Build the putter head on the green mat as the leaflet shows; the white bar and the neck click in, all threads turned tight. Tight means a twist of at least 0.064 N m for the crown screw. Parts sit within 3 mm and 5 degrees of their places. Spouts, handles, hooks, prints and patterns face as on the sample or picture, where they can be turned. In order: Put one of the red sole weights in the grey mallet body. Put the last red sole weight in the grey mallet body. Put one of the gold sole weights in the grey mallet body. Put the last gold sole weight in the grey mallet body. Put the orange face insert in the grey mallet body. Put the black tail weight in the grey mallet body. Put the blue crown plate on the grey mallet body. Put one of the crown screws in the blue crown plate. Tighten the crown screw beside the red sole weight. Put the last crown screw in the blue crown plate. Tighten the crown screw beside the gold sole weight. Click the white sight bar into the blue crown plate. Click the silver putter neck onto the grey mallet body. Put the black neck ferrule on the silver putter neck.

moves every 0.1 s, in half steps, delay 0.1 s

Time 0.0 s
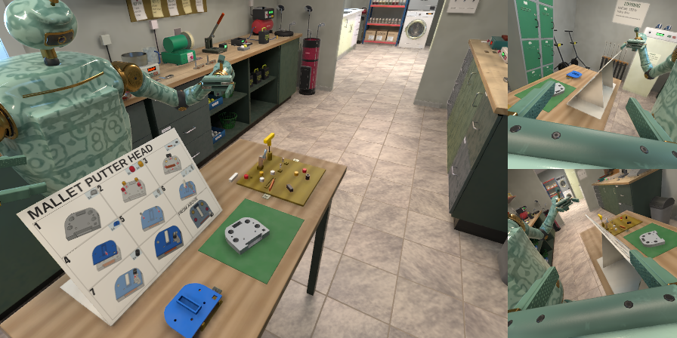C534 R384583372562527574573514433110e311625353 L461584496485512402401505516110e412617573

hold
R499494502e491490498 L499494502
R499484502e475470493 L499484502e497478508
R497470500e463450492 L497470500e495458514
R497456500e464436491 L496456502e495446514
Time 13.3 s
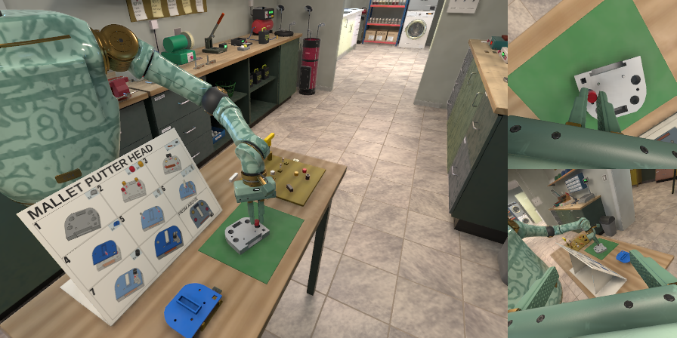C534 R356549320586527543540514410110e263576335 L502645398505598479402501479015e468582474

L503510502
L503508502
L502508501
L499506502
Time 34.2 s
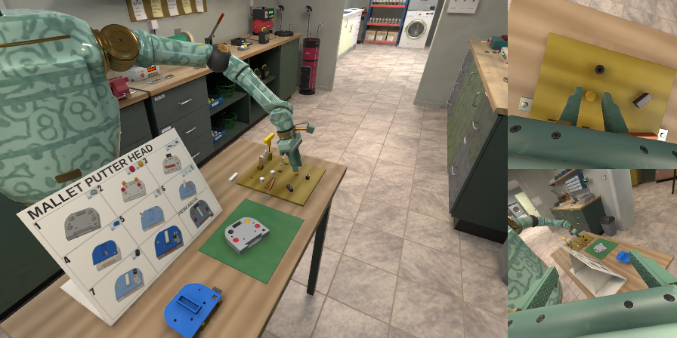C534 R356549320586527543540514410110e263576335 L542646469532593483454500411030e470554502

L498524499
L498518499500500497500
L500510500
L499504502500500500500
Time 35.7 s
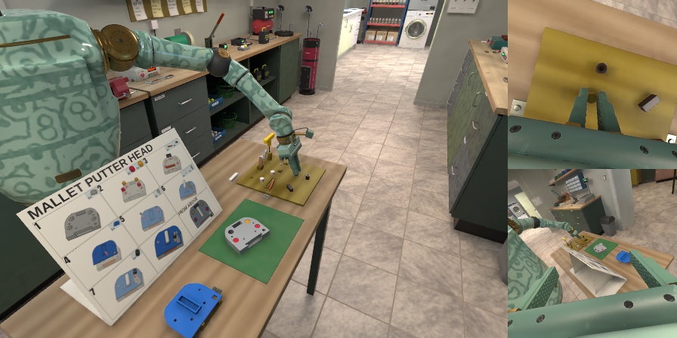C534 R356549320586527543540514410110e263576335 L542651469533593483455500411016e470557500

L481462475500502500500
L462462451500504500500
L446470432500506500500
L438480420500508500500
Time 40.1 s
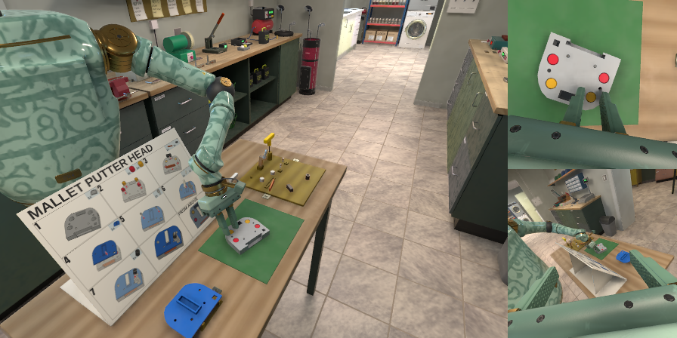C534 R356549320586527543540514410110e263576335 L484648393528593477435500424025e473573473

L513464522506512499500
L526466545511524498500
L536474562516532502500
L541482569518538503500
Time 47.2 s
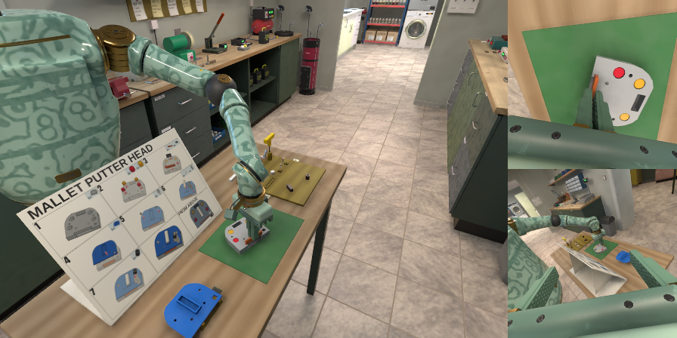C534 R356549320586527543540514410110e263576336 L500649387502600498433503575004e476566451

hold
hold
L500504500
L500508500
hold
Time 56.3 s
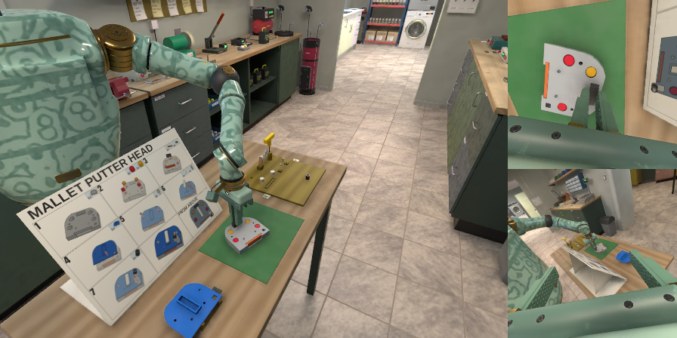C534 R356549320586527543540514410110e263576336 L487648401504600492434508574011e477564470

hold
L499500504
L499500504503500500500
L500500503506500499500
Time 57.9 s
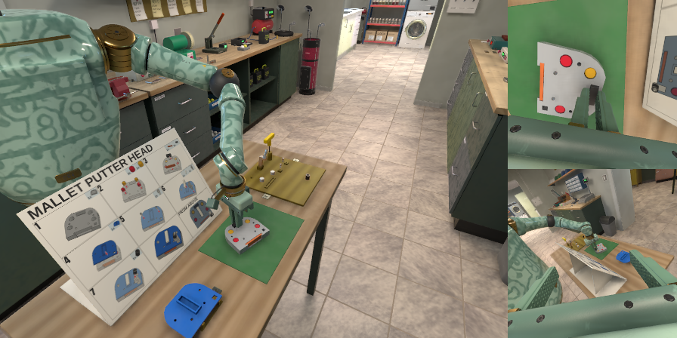C534 R356549320586527543540514410110e263576336 L487650401503600501433501575011e477565465

hold
hold
L499498502
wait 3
L500486500
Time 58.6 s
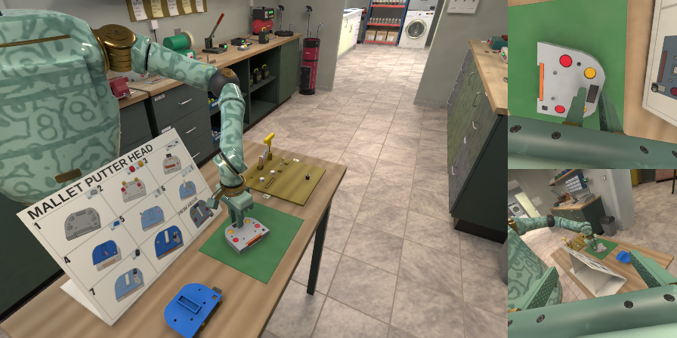C534 R356549320586527543540514410110e263576336 L487650401503600502433501575020e477565465

L498472496500502500513
L492464474498514499500
L484462452498528496500
L476468432498538493500
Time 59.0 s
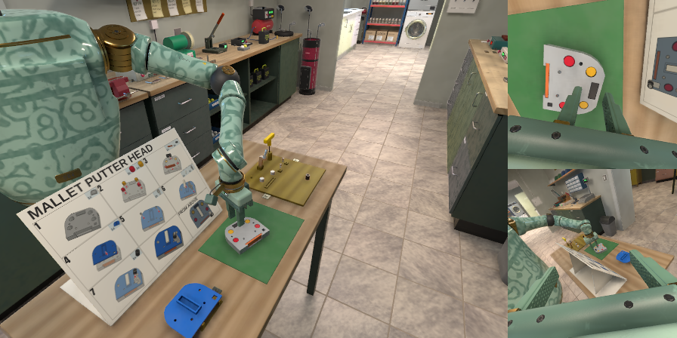C534 R356549320586527543540514410110e263576336 L487645399504600501436502577033e478563465

L473478424498542493500
L471482420498544493500
L471484420498546493500
L471486423497544490500
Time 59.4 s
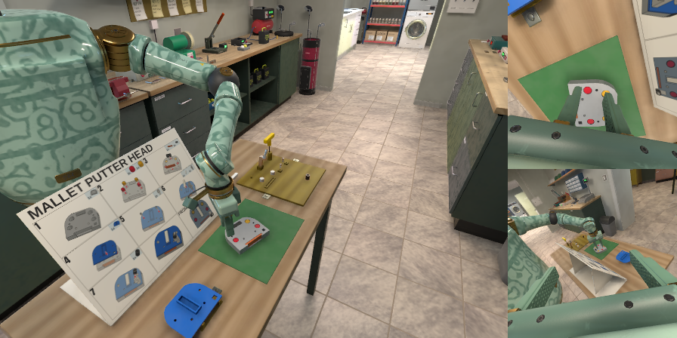C534 R356549320586527543540514410110e263576336 L481640384508600498462505592033e478561453

L471488423497544490500
L471490420500544490500
L471494420500544490500
L469498421500544490500
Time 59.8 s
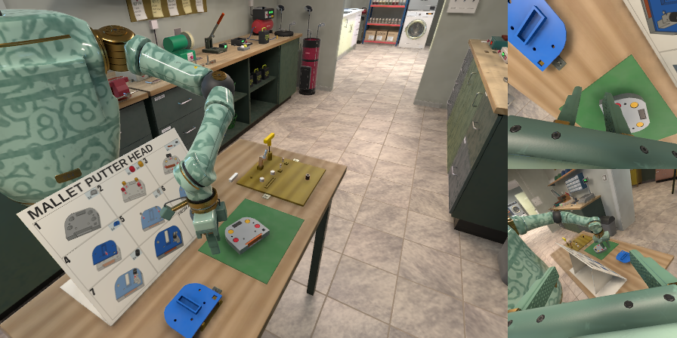C534 R356549320586527543540514410110e263576336 L476638367514599494494507600033e475560438

L471500423500544490500
L472502421501544488500
L471506423501542488500
L471510425501540488500
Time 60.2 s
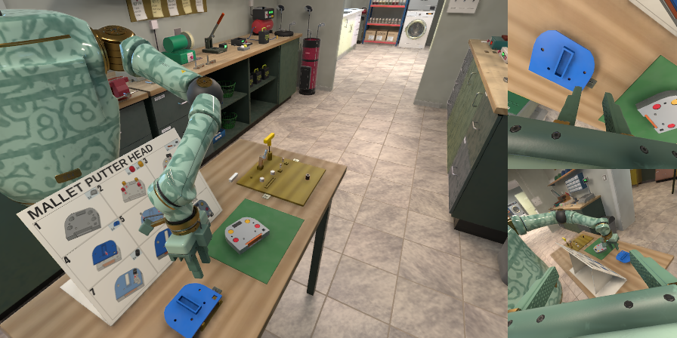C534 R356549320586527543540514410110e263576336 L470638350519598490527505596033e468560423

L476514436503536490500
L485524461502522494500
L494528485500508497500
L500518500
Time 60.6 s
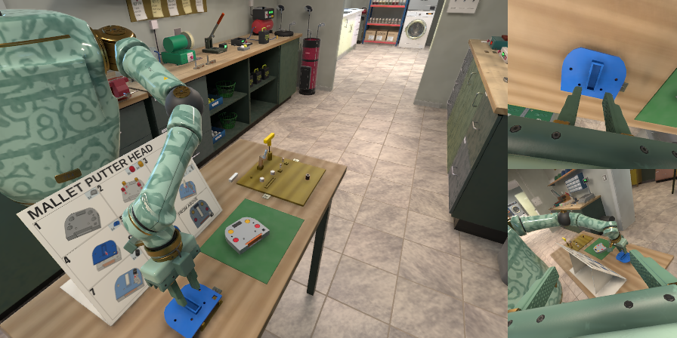C534 R356549320586527543540514410110e263576336 L465641337522597487550500587033e457562411

hold
hold
hold
L499508502
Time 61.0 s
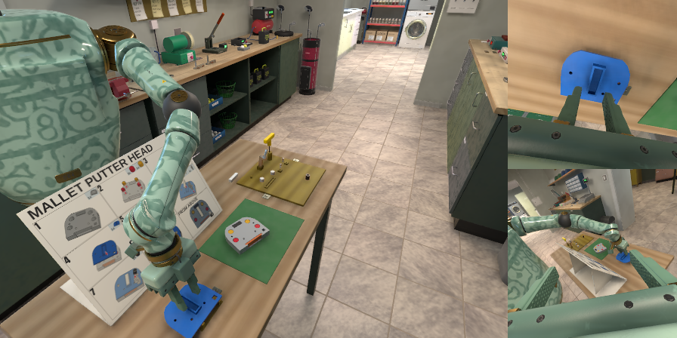C534 R356549320586527543540514410110e263576336 L465643336523596486550500587033e457564411

L500516503
L500520503
L499522502
L497518500
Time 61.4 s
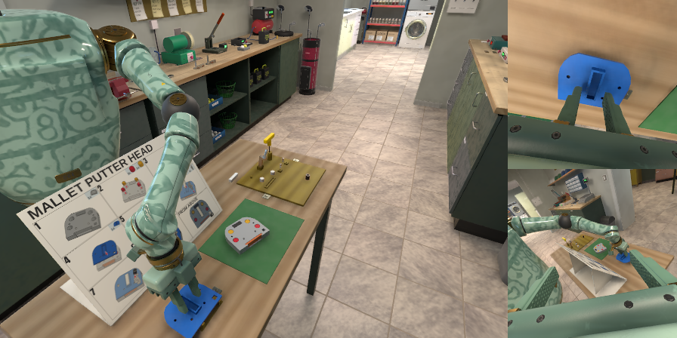C534 R356549320586527543540514410110e263576336 L465647337523596486550500587033e456565410

L500512500
L500506500
hold
hold
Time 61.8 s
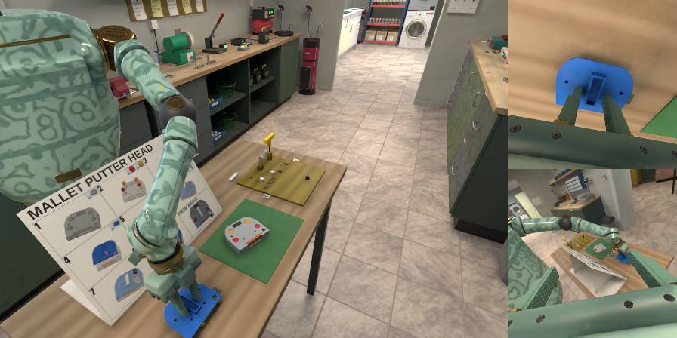C534 R356549320586527543540514410110e263576336 L465649337523596486550500587033e454567410

L499498502500500500481
hold
hold
hold
hold
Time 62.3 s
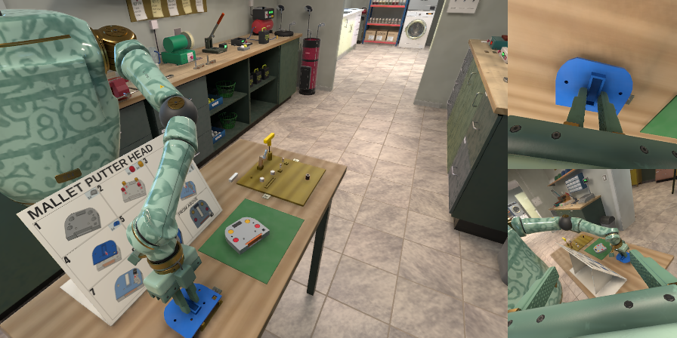C534 R356549320586527543540514410110e263576336 L465649337523596486550500587019e454567410

hold
L502484501
L504470505500502500500
L517462531500506500500
L531462561500510500500
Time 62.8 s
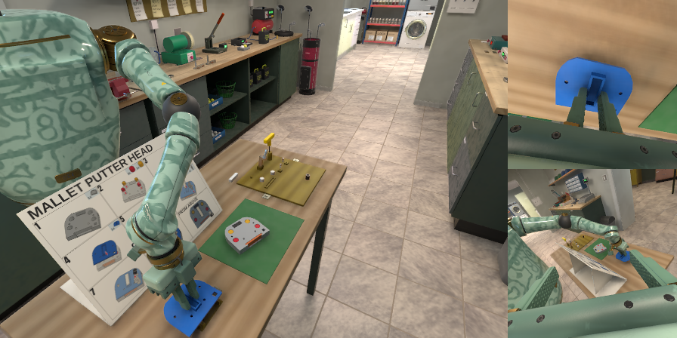C534 R356549320586527543540514410110e263576336 L465645337523596486551501586019e456565411

L544470584500512500500
L550478593502514501500
L550484599502516501500
L549490600502516501500e550486603
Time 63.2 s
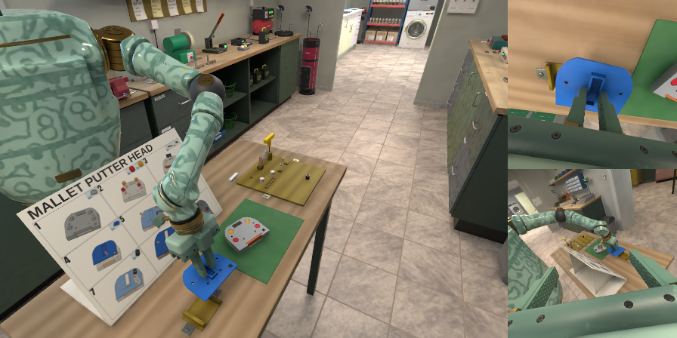C534 R356549320586527543540514410110e263576336 L474640355522596484559501581019e470559426

L552496600500516500500
L552500600500516500500
L550506599500516500500
L549510598502514501500
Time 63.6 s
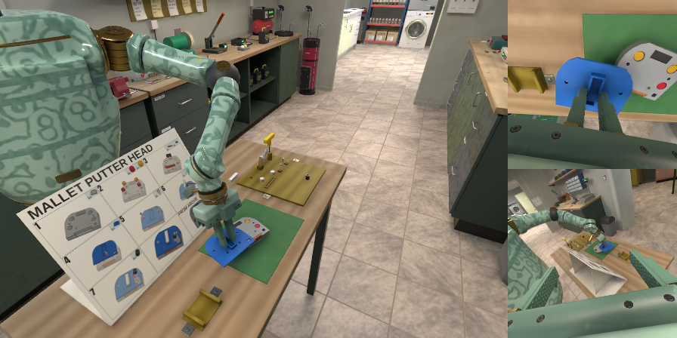C534 R356549320586527543540514410110e263576335 L485639376520596481568501573019e479556448

L545516587502514501500
L535522572501512498500
L522526544
L508526516
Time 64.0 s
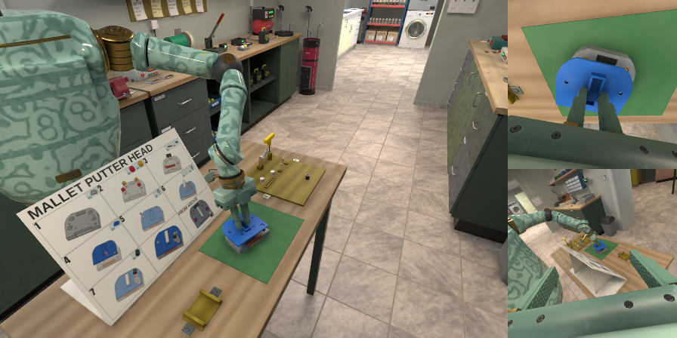C534 R356549320586527543540514410110e263576335 L493643393518596480574500567019e480554465

L502518501500500500500
hold
hold
hold
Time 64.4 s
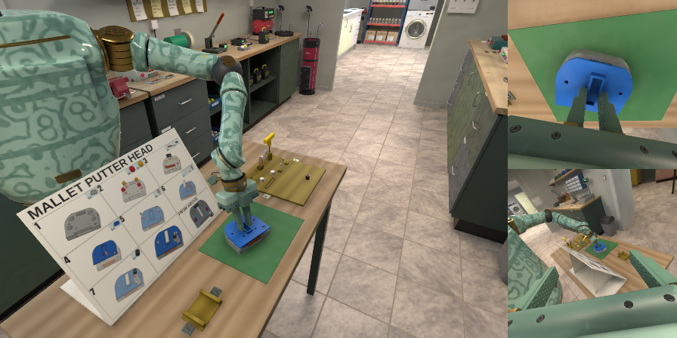C534 R356549320586527543540514410110e263576335 L494646394518596480575500567019e480556466

L499504502
L498508503
L498510503
L499506502
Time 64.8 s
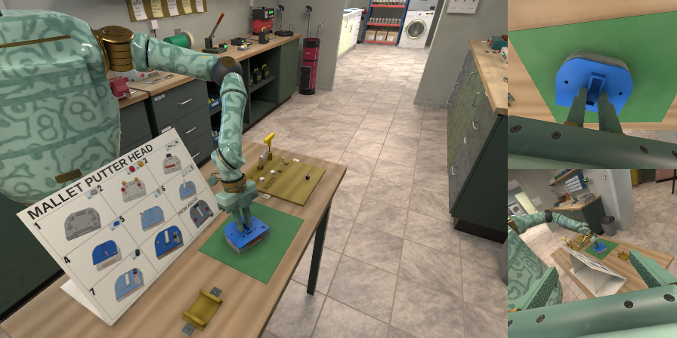C534 R356549320586527543540514410110e263576335 L494647394518596480575500567019e480556466

L500506500
L500506500
hold
hold
L500502500500500500513
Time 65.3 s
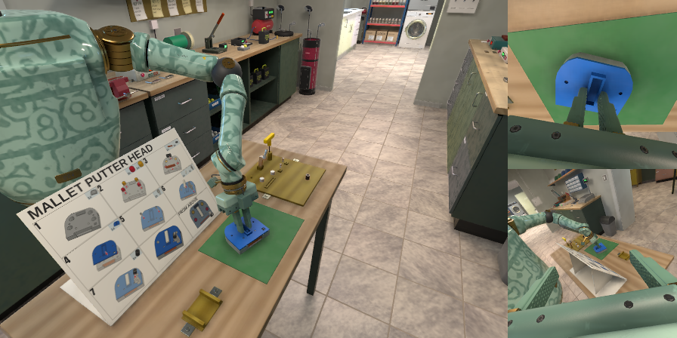C534 R356549320586527543540514410110e263576335 L494649394518596480575500567019e480557465

hold
hold
hold
hold
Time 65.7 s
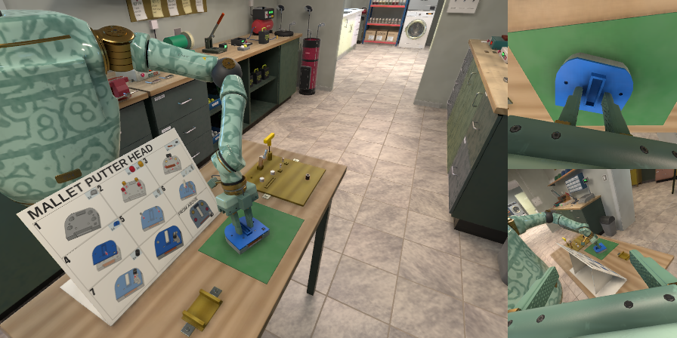C534 R356549320586527543540514410110e263576335 L494649394518596480575500567032e480557465

hold
L499484502
L502470507499496502488
L512464527497470508500
L518468552493442515500
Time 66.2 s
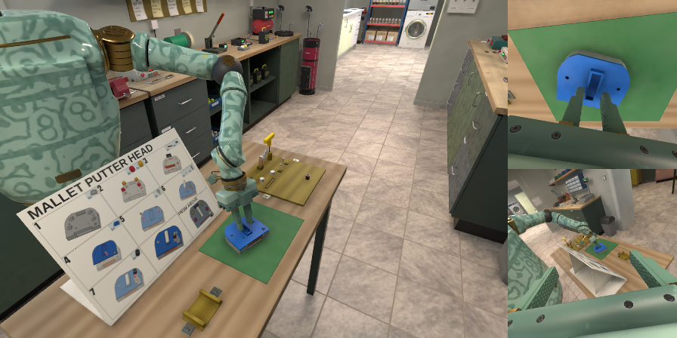C534 R356549320586527543540514410110e263576335 L494645395518596480572501569020e480556467

L527476571491422518500
L529484577493414520500
L531488579493410520500
L529490577493410520500
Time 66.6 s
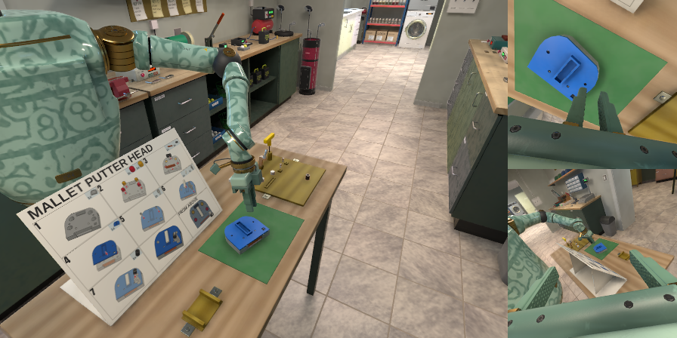C534 R356549320586527543540514410110e263576335 L499640409515597483522513597020e479553479

L531492579494410518500
L531492579495410516500
L531492579495410516500
L529494577496410515500
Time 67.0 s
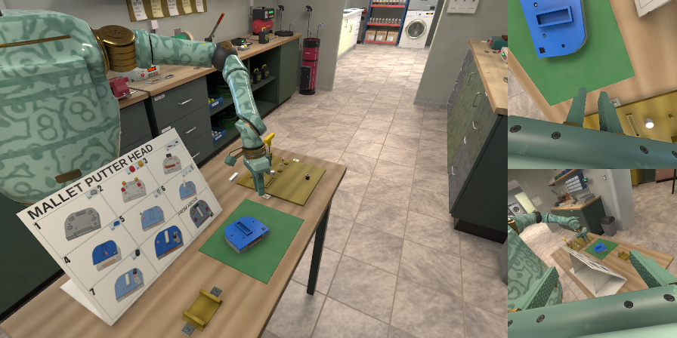C534 R356549320586527543540514410110e263576335 L506639426512598487457517588020e476550490

L529496577496410515500
L531496579498408513500
L531498579499410512500
L529500577499410512500
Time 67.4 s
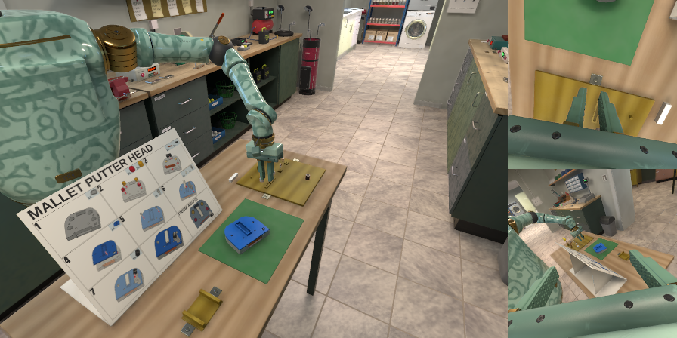C534 R356549320586527543540514410110e263576335 L512638443508599491410512541020e473547499

L529502577500410510500
L529502577500408510500
L531504579501408508500
L531506579502408507500
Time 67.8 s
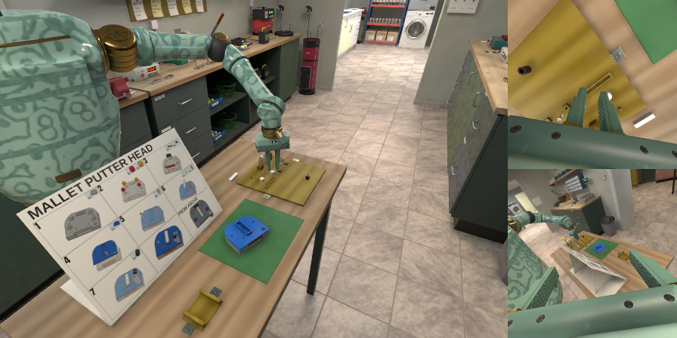C534 R356549320586527543540514410110e263576335 L518638459505600494403503476020e470545503

L529506580502408507500
L529506577502410507500
L527512573504414505500
L525518567505422504500
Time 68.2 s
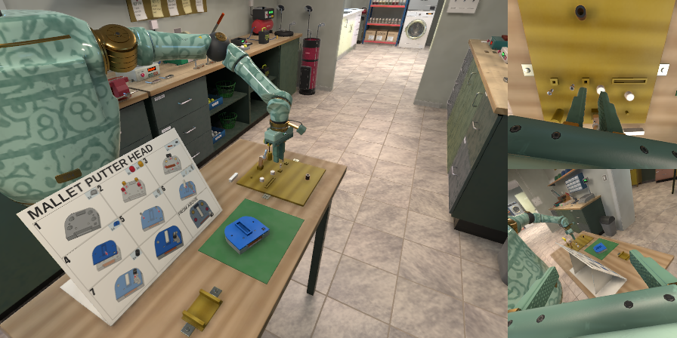C534 R356549320586527543540514410110e263576335 L524640476502600497439499421020e469545505

L516524542503452502500
L507528518502480501500
L500520503
hold
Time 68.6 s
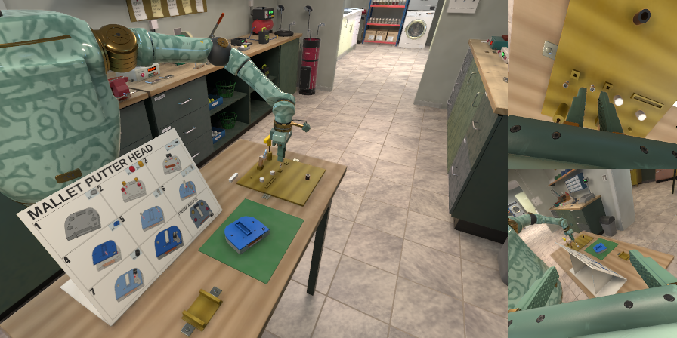C534 R356549320586527543540514410110e263576335 L527645483500600499466499406020e471549502

hold
hold
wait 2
L498500499
hold
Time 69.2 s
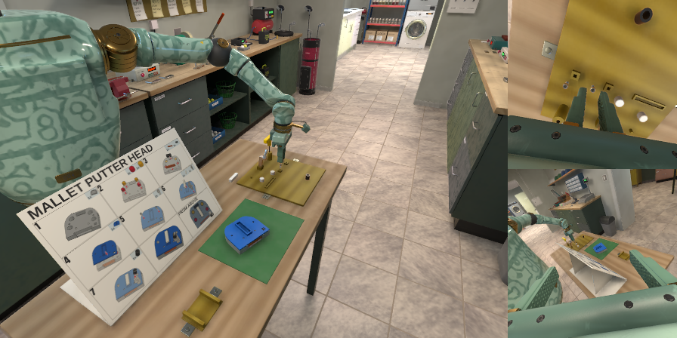C534 R356549320586527543540514410110e263576335 L527646483501600499465500406020e471549502

hold
hold
L500512500
L500522500
L500524500
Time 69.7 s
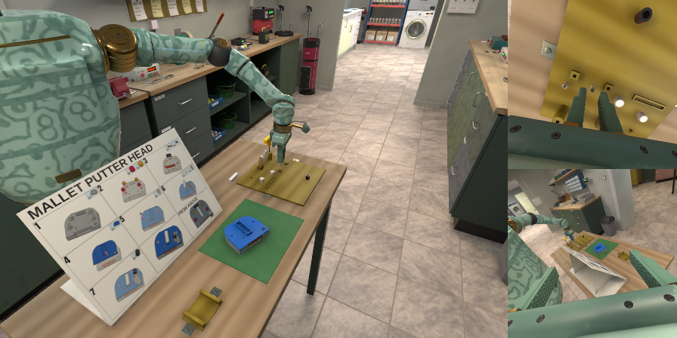C534 R356549320586527543540514410110e263576335 L527647483501600499465500406020e471550501

L500518500
L499512502
hold
hold
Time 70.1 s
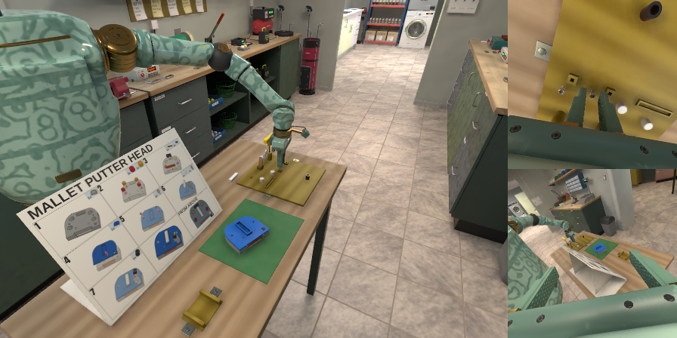C534 R356549320586527543540514410110e263576335 L527651483501600499465500406020e471552499

L498498499500500500487
hold
hold
hold
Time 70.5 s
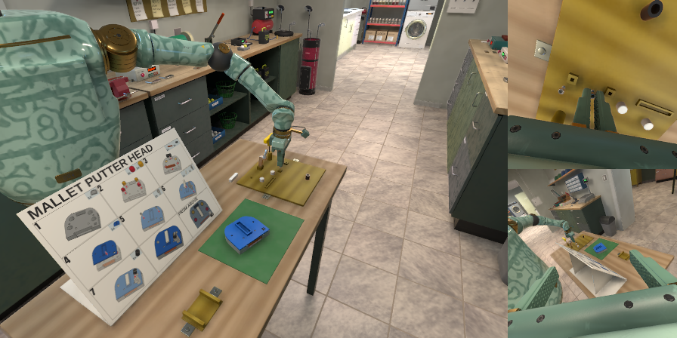C534 R356549320586527543540514410110e263576335 L527651483501600499465500406008e471552500

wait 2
L500484500
L499470494500496500500
L490462470500478500500
L479464441500458500500
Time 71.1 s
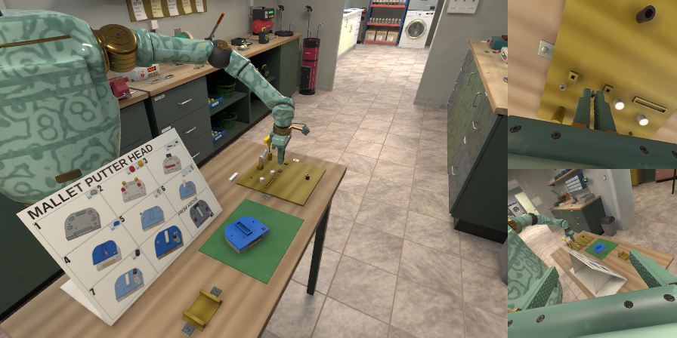C534 R356549320586527543540514410110e263576335 L527647482501600499468500405008e471550501

L473470424500444500500
L471480415500438500500
L468484413500434500500
L469484411500434500500
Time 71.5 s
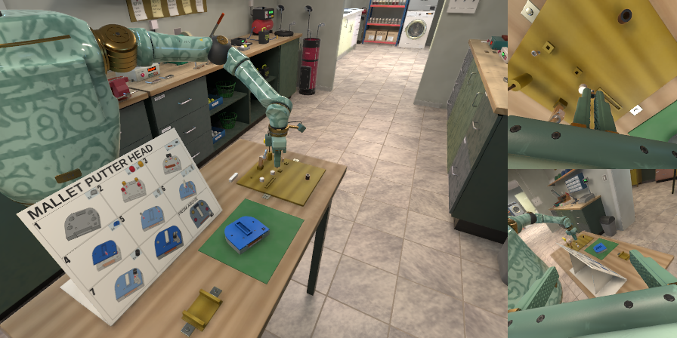C534 R356549320586527543540514410110e263576335 L520641463501600499514499401008e471548501

L469486411500434500500
L468490413500434500500
L467492412500434500500
L468494413500434500500
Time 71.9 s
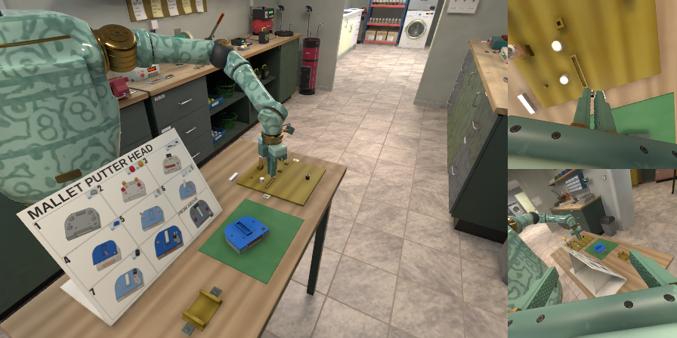C534 R356549320586527543540514410110e263576335 L515639447501600500553499415008e473549497

L468496413499436502500
L469500411499436502500
L470502414500436500500
L468504413500434500500e512520441
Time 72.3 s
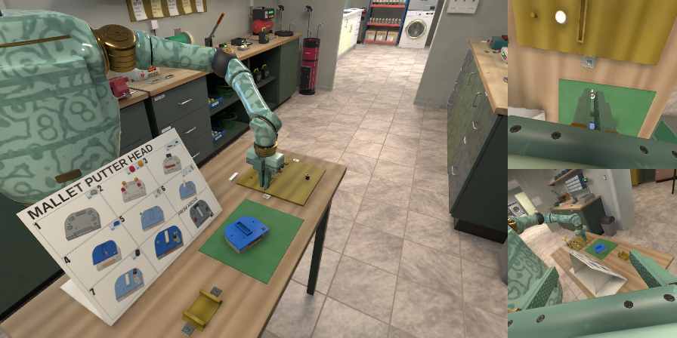C534 R356549320586527543540514410110e263576335 L508638428501600499586499449008e476554488

L468504413500434500500
L470506414500436500500
L469512421500440500500
L475516433498448499500
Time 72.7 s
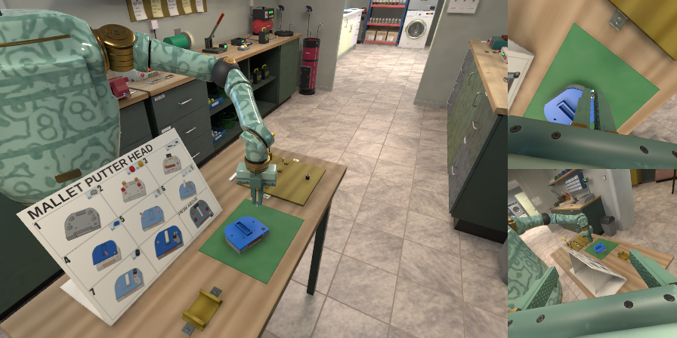C534 R356549320586527543540514410110e263576336 L502640410500600500600500493008e478559475

L486524459498468499500
L494528485
L498518499
hold
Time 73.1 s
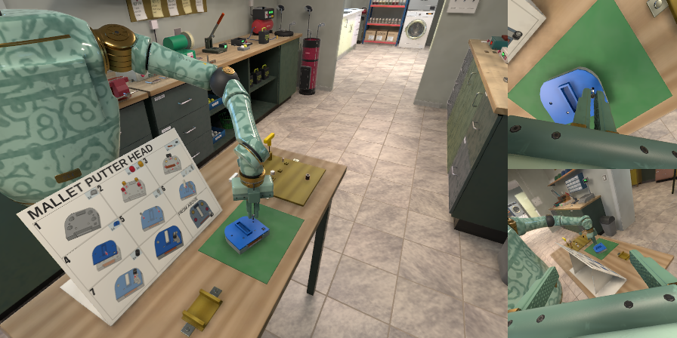C534 R356549320586527543540514410110e263576336 L499645403501600499599499513008e477564467

L499498502500500500500
hold
L500500500
L500504500501500498500
L500508500
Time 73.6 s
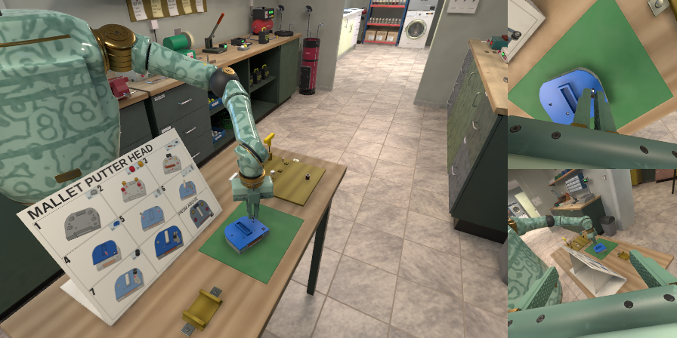C534 R356549320586527543540514410110e263576336 L499645403501600499599499513008e477565467

L499510502501500498500
L499510502
L499512502
L500512500
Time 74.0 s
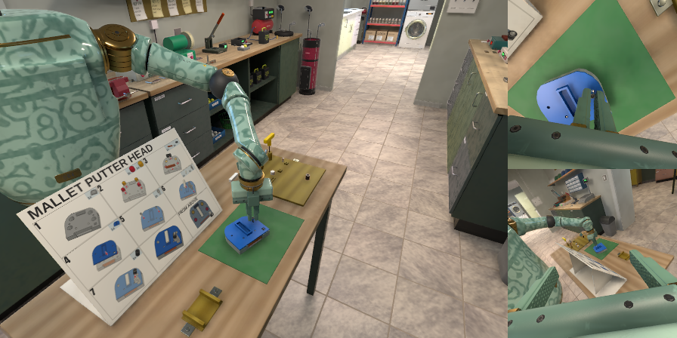C534 R356549320586527543540514410110e263576336 L499647403502600500599498513008e477565466

L500508500
hold
hold
L499504502
hold
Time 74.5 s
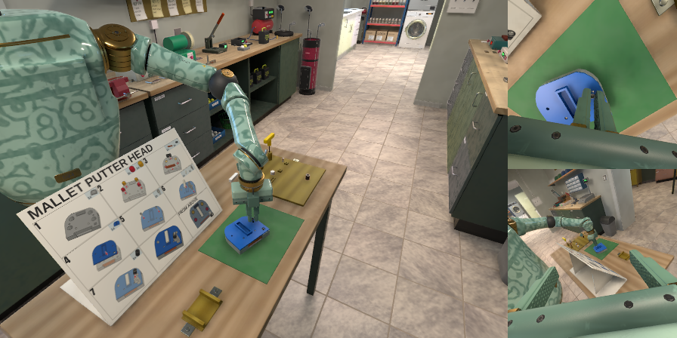C534 R356549320586527543540514410110e263576336 L499647403502600500599498513008e477566466

L500500500
L500498500
L500496500
L500494500
L499494502
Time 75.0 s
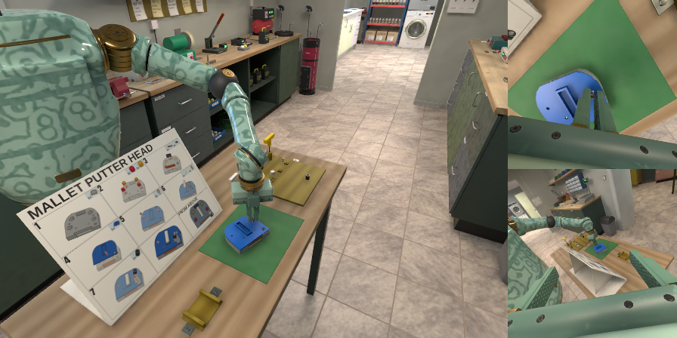C534 R356549320586527543540514410110e263576336 L499647403502600500599498513008e477566466

L499494502
hold
L502498501
L502500501
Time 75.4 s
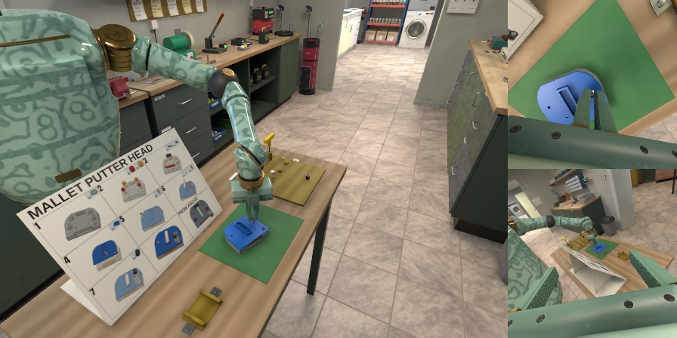C534 R356549320586527543540514410110e263576336 L499646403502600500599498513008e477565466

L500502500
hold
hold
hold
L500504500
